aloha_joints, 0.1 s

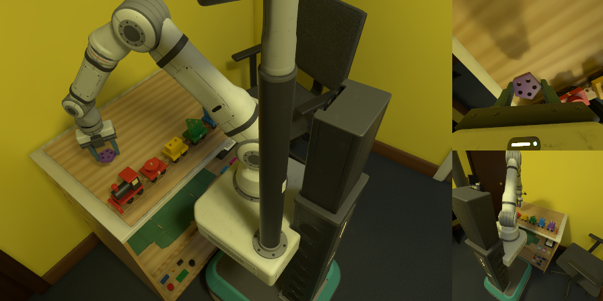R joints -25 32 106 1 42 53, 533 219 863, 0 1 -100, -48 -88 -1, 55. Torso joints 444. Base. Camera -268 459 1620, 47 -48 -74, -77 -63 -9
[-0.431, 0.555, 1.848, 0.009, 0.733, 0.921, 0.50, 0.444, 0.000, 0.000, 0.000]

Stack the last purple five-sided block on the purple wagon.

[-0.349, 0.466, 1.951, -0.001, 0.722, 0.899, 0.41, 0.444, 0.000, 0.000, 0.000]
